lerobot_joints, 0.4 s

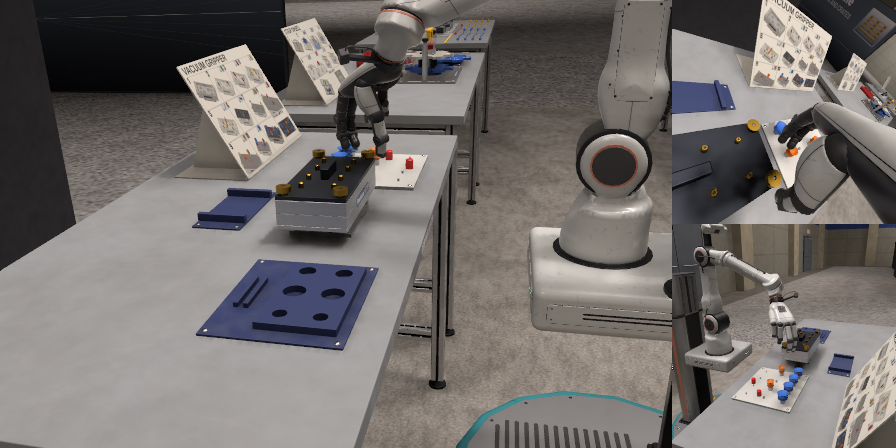R joints 5 -10 122 -51 53 53, 532 -124 107, 0 0 -100, 63 -77 0, 76, tips 2 18 174, 34 115 178, 9 115 178, -14 57 94, -30 56 85. Torso joints 374. Base. Camera 251 1203 468, 23 -90 -37, -97 -23 -4
{"j1.pos": 5.2, "j2.pos": -9.6, "j3.pos": 122.5, "j4.pos": -51.1, "j5.pos": 53.4, "j6.pos": 52.7, "grip.pos": 56, "thumb_x.pos": 1.7, "thumb_y.pos": 17.8, "thumb_z.pos": 173.8, "index_x.pos": 33.7, "index_y.pos": 115.1, "index_z.pos": 178.0, "middle_x.pos": 9.4, "middle_y.pos": 115.4, "middle_z.pos": 177.7, "ring_x.pos": -14.1, "ring_y.pos": 57.1, "ring_z.pos": 93.9, "little_x.pos": -30.4, "little_y.pos": 55.8, "little_z.pos": 84.8, "t1.pos": 373.9, "forward.pos": 0.0, "left.pos": 0.0, "turn_left.pos": 0.0}

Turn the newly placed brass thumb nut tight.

{"j1.pos": 6.1, "j2.pos": -5.0, "j3.pos": 118.0, "j4.pos": -50.6, "j5.pos": 52.6, "j6.pos": 51.9, "grip.pos": 55, "thumb_x.pos": 23.6, "thumb_y.pos": 19.0, "thumb_z.pos": 177.0, "index_x.pos": 33.7, "index_y.pos": 114.5, "index_z.pos": 178.0, "middle_x.pos": 9.4, "middle_y.pos": 115.5, "middle_z.pos": 177.7, "ring_x.pos": -14.1, "ring_y.pos": 57.3, "ring_z.pos": 93.9, "little_x.pos": -30.1, "little_y.pos": 55.8, "little_z.pos": 85.0, "t1.pos": 373.9, "forward.pos": 0.1, "left.pos": 0.1, "turn_left.pos": 0.0}
